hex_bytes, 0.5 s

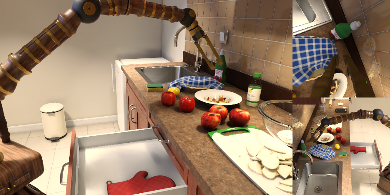R 407 281 1318, 57 82 -7, 81 -57 -10, 22. Camera 732, 0 35 94, 100 0 0

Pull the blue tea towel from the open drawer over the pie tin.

80B6822F18C780480D7FC
